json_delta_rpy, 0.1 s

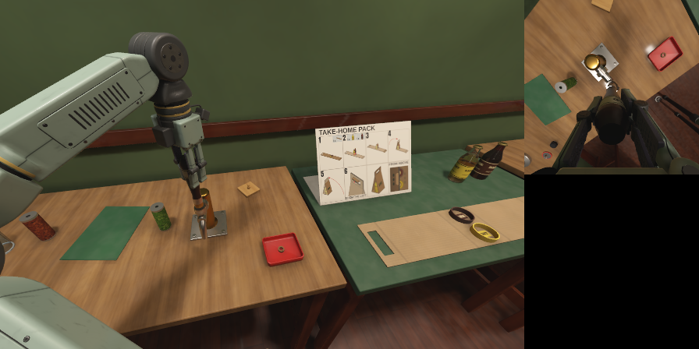R 655 62 1074, 0 0 -100, -67 -74 0, 32. Base. Camera 241 -19 1362, 78 -18 -60, -22 -98 0

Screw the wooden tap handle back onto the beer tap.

{"arm": {"rotation": {"roll": 0.0, "pitch": 0.0, "yaw": -11.8}, "grip": 0.00}}
